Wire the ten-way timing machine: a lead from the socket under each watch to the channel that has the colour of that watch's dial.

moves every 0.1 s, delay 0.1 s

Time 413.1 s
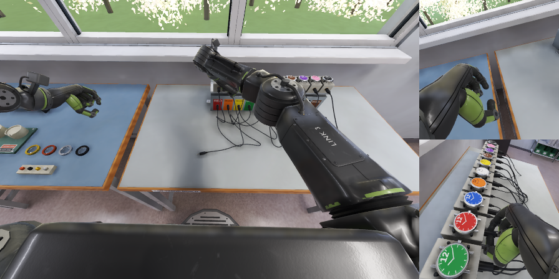C555 R527604391505592539598503479000t514536606i519557607m507545562r490543556l478542551e541555314 L401590348541590514516509402013t517473607i517433608m506456574r490460566l479461559e368548242 E501556

hold
R503499505
hold
hold
R502500498500500500500t505519488i504481488
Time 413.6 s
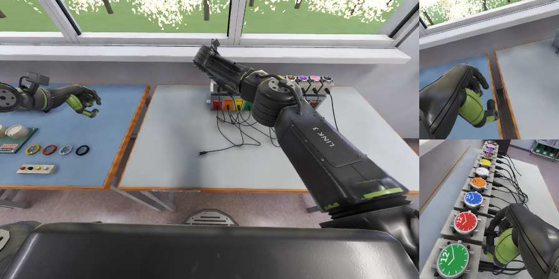C555 R527604392505592539598503479000t514536606i519557607m507545562r490543556l478542551e540555315 L401590348541590515516509402013t517473607i517433608m506456574r490460566l479461559e368548243 E501556

R503499496t502507497i501493497
Rt500499500i500501500
R503499497t499497500i499503500
R502496493t500495500i500505500
R502491489500499500500t501498500i500502500m500499503r500499502l500499501
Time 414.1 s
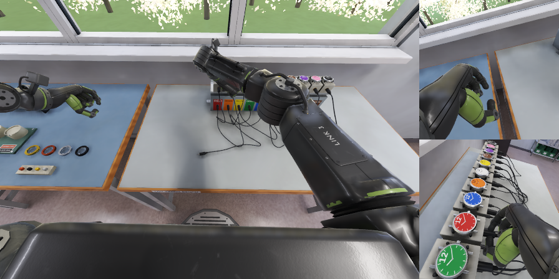C555 R527603390505592539598503479002t514534606i518558608m507545562r490543556l478542551e543555314 L401590347541590514516509402013t517473607i517433608m506456574r490460566l479461559e368547241 E501556

R501483484500496500500t501493501i499507500m500499505
R500477480500492501500t502496500m500498507r500498506l501498505
R499473479500488501500m500499507r500499504l500500504
R498472480500485500500m500500506l500499503
R497473483500483500500t501500500m500501504r500500502l500500502e524483499
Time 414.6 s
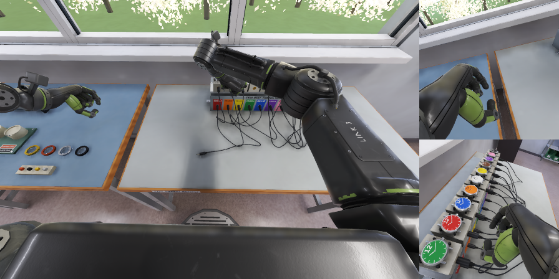C555 R526593381499592540600504493012t516527606i517566608m507543570r490541561l478540555e558551315 L401590347541590514515509402013t517473607i517433608m506456574r490460566l479461559e368547241 E501556

R496475484500482500500m500501503r500500502e524481497
R495478483500481500500l500500503e522478496
R494480481500481500500r500500502e521479495
R494485478500481500500r500500502
R493486477500481500500r500500502l501500501
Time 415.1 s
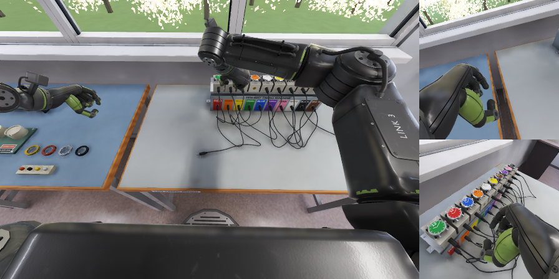C555 R522581372487592538596503527013t517527606i517567608m507544574r490541564l478540558e571541314 L401590347541590514516509402013t517473607i517433608m506456574r490460566l479461559e368547241 E501556

R492489475500481500500
R491491475500481500500r500499501
R491494474500481500500r500499501
R491498473500481500500e516496494
R490502473500481501500
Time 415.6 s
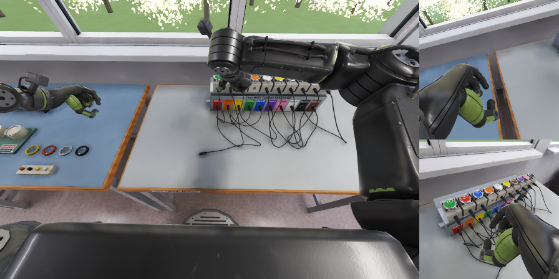C555 R517577359475591532581502559013t517527606i517567608m507544574r490540566l479540559e581538311 L401590347541590514516509402013t517473607i517433608m506456574r490460566l479461559e368547241 E501556

R490505473500481501500
R490508473500481500500
R490512473500481500500
R489515474500481501500
R490518476500481501500
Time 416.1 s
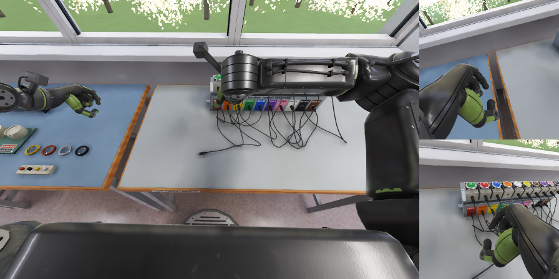C555 R510582344465591521555502583013t517527606i517567608m507544574r490540566l479540559e589540308 L401590347541590514516509402013t517473607i517433608m506456574r490460566l479461559e368547241 E501556

R490523477500481500500
R491526478500481500500
R491529480500481501500
R492533482500481501500
R492538485500481501500
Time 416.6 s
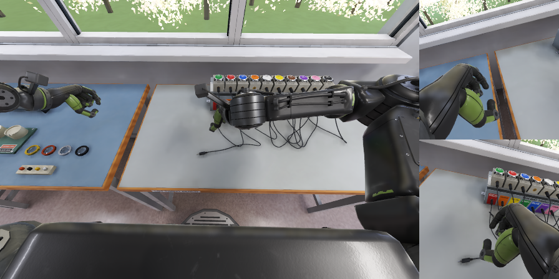C555 R504596333459591508522502597013t517527606i517567608m507544574r490540566l479540559e594549306 L401590347541590514516509402013t517473607i517433608m506456574r490460566l479461559e368547242 E501556

R493542488500481501500
R494545491500482501500
R495547494500483501500e505523493
R496545496500486501500e502519495
R498539497500490501500
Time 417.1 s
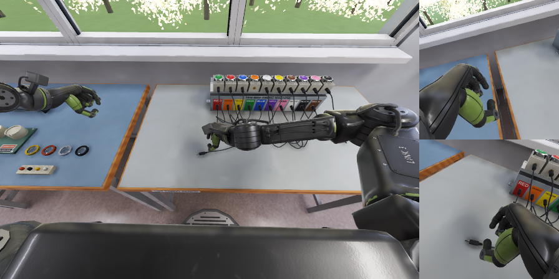C555 R500620328458591494489502599013t517527606i517567608m507544574r490540566l479540559e599563302 L401590347541590514516509402013t517473607i517433608m506456574r490460566l479461559e368548242 E501556

R499529498500494500500
R500517499
R501507499500499500500
R501502499
hold
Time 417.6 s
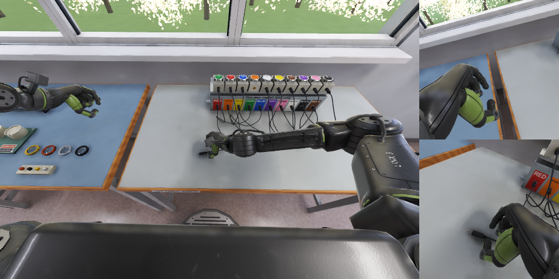C555 R499631327459591490481502598013t517527606i517567608m507544574r490540566l479540559e599570301 L401590347541590514516509402013t517473607i517433608m506456574r490460566l479461559e368547241 E501556

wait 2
R500499499
R499499499
R497501499
R496502499
R497502499
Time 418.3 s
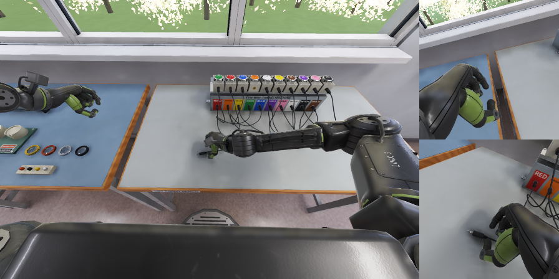C555 R499632327459591490481502598013t517527606i517567608m507544574r490540566l479540559e598570301 L401590347541590514516509402013t517473607i517433608m506456574r490460566l479461559e368547242 E501556

R497502499501499501500
R496502498
R496501498
R496501499
R497502499500499500500
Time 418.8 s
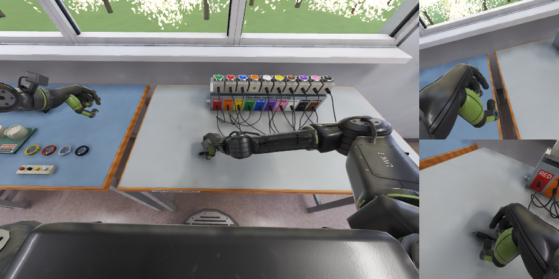C555 R496633327459590490480501598013t517527606i517567608m507544574r490540566l479540559e596572302 L401590347541590514516509402013t517473607i517433608m506456574r490460566l479461559e368547242 E501556

R497502499
R497502498
R497503498
R498503499
R499503499
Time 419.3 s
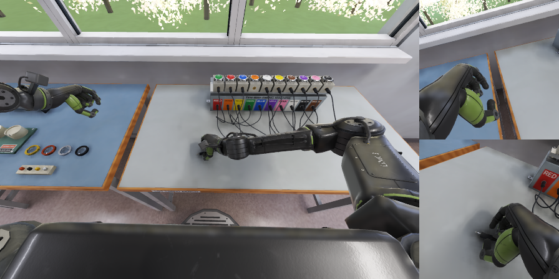C555 R494635327459590490479501598013t517527606i517567608m507544574r490540566l479540559e594574302 L401590347541590514516509402013t517473607i517433608m506456574r490460566l479461559e368547241 E501556

R500504499
R501505499
R501505499e498500501
R501504499
R501504500
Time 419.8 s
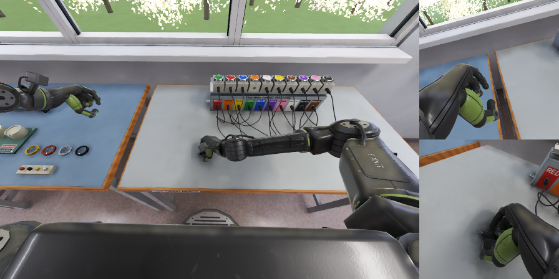C555 R493638327459590490479501598013t517527606i517567608m507544574r490540566l479540559e593575302 L401590347541590514516509402013t517473607i517433608m506456574r490460566l479461559e368547242 E501556

R501504499
R501504499
R501499499
hold
hold
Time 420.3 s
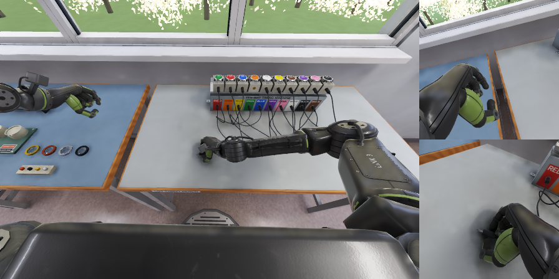C555 R493639327459590490479501598013t517527606i517566607m507544574r490540566l479540559e593576302 L401590347541590514516509402013t517473607i517433608m506456574r490460566l479461559e368548242 E501556

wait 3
Rt500501500i500499501
R501500499t500505500i500495500
R501501499
Ri501495500
Ri500495500
hold
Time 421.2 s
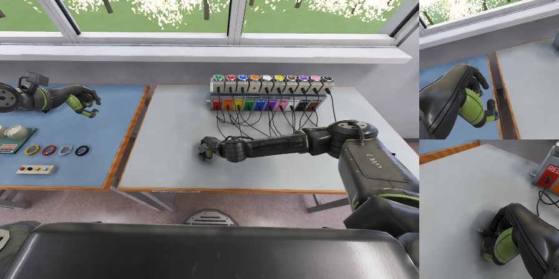C555 R493639327459590490479501598006t517531606i518562607m507544574r490540566l479540559e593576302 L401590347541590514516509402013t517473607i517433608m506456574r490460566l479461559e368547242 E501556

Rt500497500i500495500
Ri500496500
Ri500496500
Ri500496500
Ri500500501
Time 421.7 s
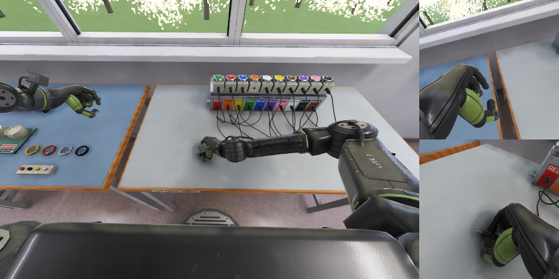C555 R494640327459590490479501598005t517530606i519556607m507544574r490540566l479540559e593576302 L401590347541590514516509402013t517473607i517433608m506456574r490460566l479461559e368548242 E501556

Rt501507498i501496497m500500499r500500499l500500499
Rt501513495i502490494m500500497r500500497l500500497
Rt502517492i503486491
Rm500500497r500500497
Rt501516492i503484491m500500497r500500497l501501498
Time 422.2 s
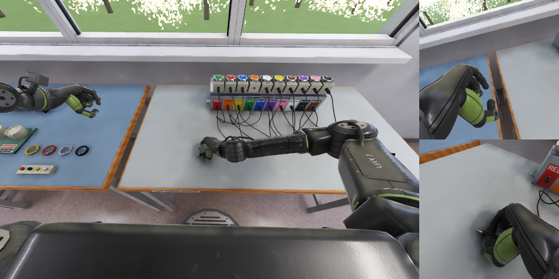C555 R494640327459590490479501598002t518533606i519555607m507544572r490540563l478540557e593576302 L401590347541590514516509402013t517473607i517433608m506456574r490460566l479461559e368547242 E501556

Ri503484490m500500497l501501498
Rm500500497r500500497l501501498
hold
R501500500m500500497r500501497l500500498
R501494499
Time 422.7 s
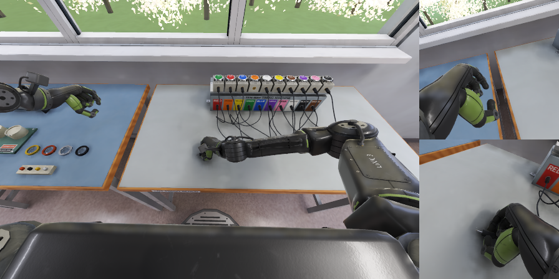C555 R493639327459590490479501598001t518534606i519555608m507544568r490540560l479541554e593576302 L401590347541590514516509402013t517473607i517433608m506456574r490460566l479461559e368548242 E501556

R502485499
R502472500500502500500t502513492i503485490m500500497r499501498l500501498
R503462500500504500500t501509495i502489494e502478506
R505452501500508500500t501506496i501492495e502473507
R508447503500512500500m500501499r500501499e502472506
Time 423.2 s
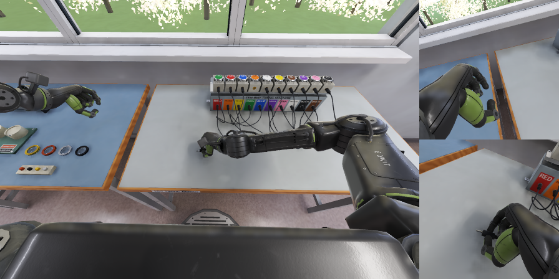C555 R494629327458590491482501598001t518534607i519555608m507544564r490541557l478541551e594570303 L401590347541590514516509402013t517473607i517433608m506456574r490460566l479461559e368547241 E501556

R511447505500515499500i502491495r500502499e500471506
R514448507500517499500t500508495i502489494e499472505
R516450509500518499500t501510494i503487493e500473504
R519454511499519499500t501512493i502486491e499472503
R522459512499519500500t502513492i501485490e500474501 Le501502501
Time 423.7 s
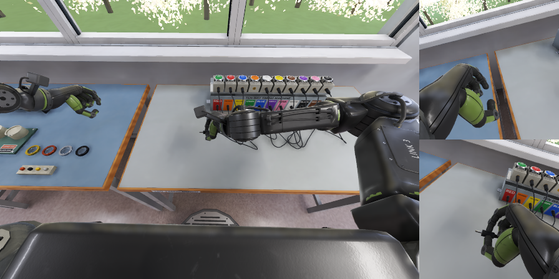C555 R500602331458591503510501600001t517534607i521555608m507545563r490543556l478542551e595556306 L401591347541590514516509402013t517473607i517433608m506456574r490460566l479461559e368547242 E501556

R524463514500519500500t502515491i504484489e500478499
R526468516500520499500t501513492i503485490e501480498 Le500500501
R527472517500520499500t502514492i504484490
R527479517499519499500t501510494i503488492
R528481518500519500500t501507496i502490494
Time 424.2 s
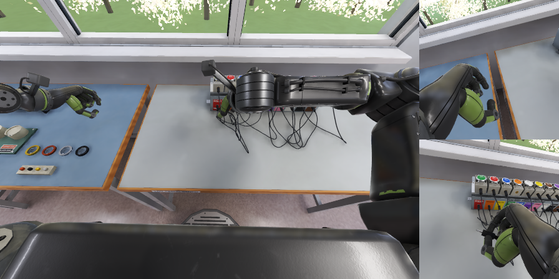C555 R513583339462591517545502589001t518534606i519555608m507545563r490543556l478542551e596544305 L401591347541590514516508402013t517473607i517433608m506456574r490460566l479461559e368547242 E501556

R529488519500519500500t501505496i502492495
R530491520500519499500
R529496520500519499500t500506496
R528500520500519500500i501491495e499498500
R528505520500519500500e500500500
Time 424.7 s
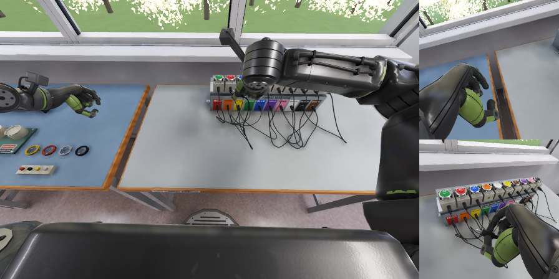C555 R527577349469591527570503571002t519534606i520555608m507545563r490543556l478542551e598541303 L401590347541590514516509402013t517473607i517433608m506456574r490460566l479461559e368547241 E501556

R528508521500520500500e497503502
R527513521499520500500
R525516521499519500500
R523520521500519499500
R522524521500519499500
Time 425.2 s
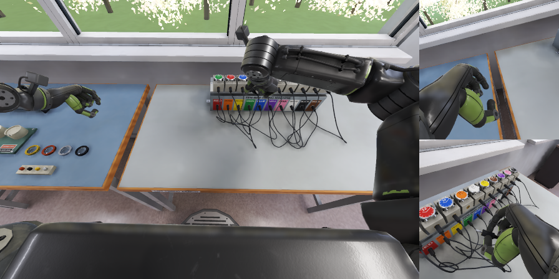C555 R543583363482592535592504538002t518534606i520555608m507545563r490543556l478542551e597544304 L401590347541590514516509402013t517473607i517433608m506456574r490460566l479461559e368547241 E501556

R519527521500519500500i500490494
R517529520500518500500t500505497i500491495
R513528519500515500500t501507496i502490494e482512509
R509523518501512500500t500506496
R506515515501508500500t500508495i502489493
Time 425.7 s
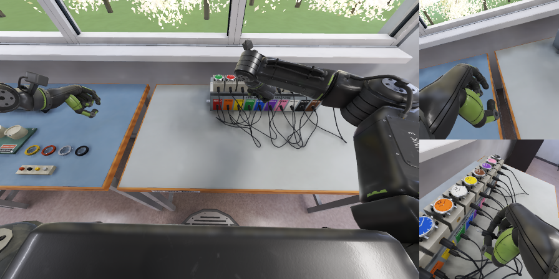C555 R553598374495592538600503506002t518534606i519555608m507545563r490543556l478542551e590551308 L401590347541590514516509402013t517473607i517433608m506456574r490460566l479461559e368547241 E501556

R504509510500504500500t501510494i501487492
R502503504t501506496i499491494
Ri498491495
hold
hold
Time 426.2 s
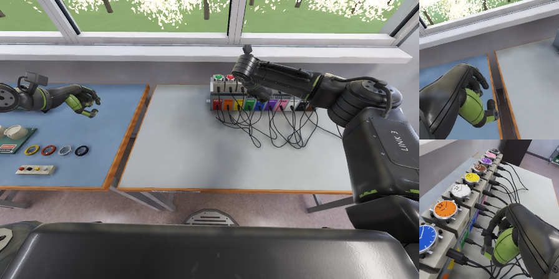C555 R554603379498592539600503498002t518534607i519555608m507545563r490543556l478542551e586554310 L401590347541590514516509402013t517473607i517433608m506456574r490460566l479461559e368547241 E501556

R501499502
R502499506499500500500
R502499510497500500500
R502498512497500500500
R502498510498500500500
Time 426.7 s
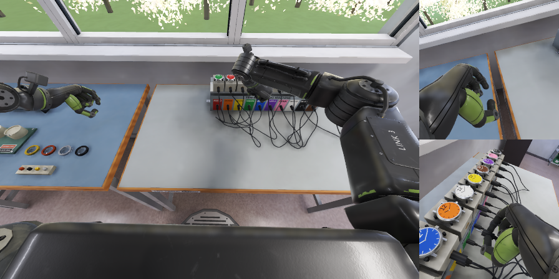C555 R555603382498593537600503498002t519534607i519555608m507545563r490543556l478542551e584553311 L401590347541590514516509402013t517473607i517433608m506456574r490460566l479461559e368547241 E501556

R502499508
R502499506
R501499505
R500499504
R501499503
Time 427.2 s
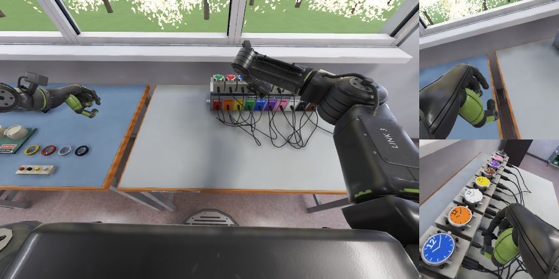C555 R555603386498594535600503498002t519534606i519555608m507545563r490543556l478542551e580553312 L401590347541590514516509402013t517473607i517433608m506456574r490460566l479461559e368547241 E501556

Rt499505497
Rt499507496i502489494
Rt500509495i503488492
Rt501511494i503486491
Rt501512493i502485489
